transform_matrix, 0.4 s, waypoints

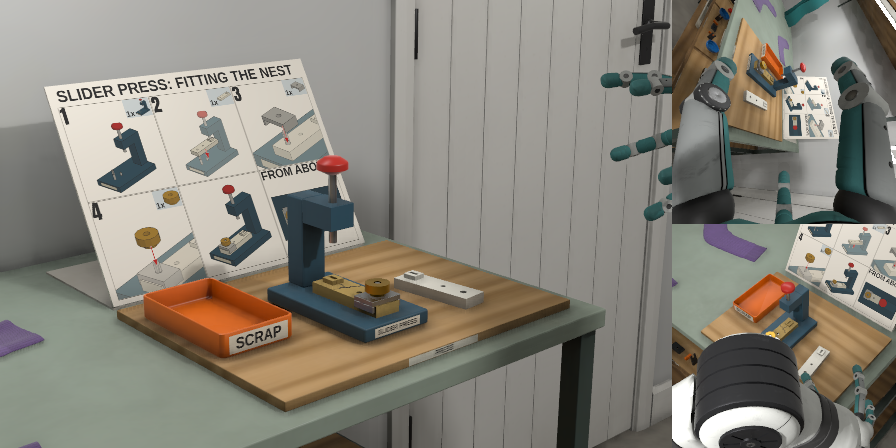R 438 -305 210, 83 48 -27, 54 -81 23, 158, tips 0 -90 147, 85 -28 147, 53 73 147, -53 73 147, -85 -28 147. Base. Camera 229 997 475, 41 -87 -28, -91 -43 -1
matrix: 0.103 0.542 0.834 0.438 0.339 -0.808 0.483 -0.305 0.935 0.233 -0.267 0.210; gripper: 0.158; thumb: 0.000 -0.090 0.147; index: 0.085 -0.028 0.147; middle: 0.053 0.073 0.147; ring: -0.053 0.073 0.147; little: -0.085 -0.028 0.147
base: 0.000 0.000 0.000

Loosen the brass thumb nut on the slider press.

matrix: 0.107 0.543 0.833 0.442 0.339 -0.808 0.483 -0.305 0.935 0.231 -0.271 0.209
base: 0.069 0.000 0.003
